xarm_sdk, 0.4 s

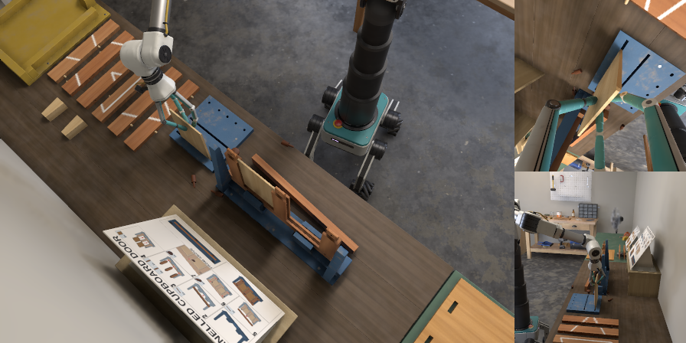R 592 -419 977, 13 39 -91, -97 26 -2, 21, tips 0 -12 200, 17 9 200, -18 9 200. Base. Camera 1042 177 2255, -29 -23 -93, -45 89 -8
arm.set_servo_cartesian([591.8, -418.6, 976.9, -178.4, 23.9, -104.2])
arm.set_gripper_position(103)
arm.move_thumb(0.0, -11.9, 200.5)
arm.move_index(17.4, 8.7, 199.6)
arm.move_middle(-17.6, 8.5, 199.7)
base.move(0.0, 0.0, 0.0)

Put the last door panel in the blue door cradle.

arm.set_servo_cartesian([581.0, -399.7, 1022.7, -178.4, 23.9, -104.2])
arm.set_gripper_position(31)
arm.move_thumb(0.0, -2.8, 197.7)
arm.move_index(15.6, 2.6, 198.5)
arm.move_middle(-16.3, 1.3, 198.5)
base.move(0.1, 0.0, 0.0)
